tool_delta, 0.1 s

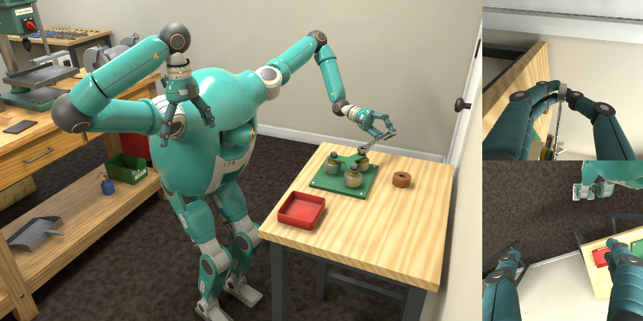R -161 430 910, 0 100 0, 70 0 71, 126, tips 0 -75 146, 12 74 147, -12 74 147. L 520 652 1294, 62 11 -78, 11 -99 -5, 0, tips 0 5 143, 12 -10 147, -12 -11 147. Base. Camera 1591, -3 50 87, 100 5 0

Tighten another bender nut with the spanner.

R500500500 L495500501500500500500t500472480i500521490m500526487
